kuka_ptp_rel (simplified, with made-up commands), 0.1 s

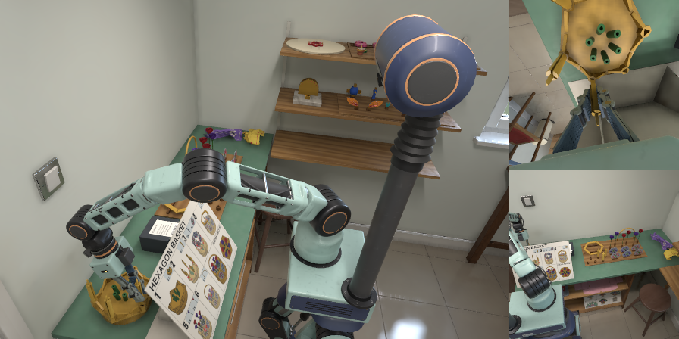R joints -30 57 -25 74 24 74 -4, 520 156 122, -34 -3 -94, 8 -100 0, 14. Torso joints 381. Base. Camera 141 705 970, 10 -83 -55, -99 -15 6

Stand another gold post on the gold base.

PTP_REL {A1 0.04, A2 0.21, A3 0.07, A4 -0.06, A5 0.04, A6 -0.15, A7 0.00}
GRIP(0.0)
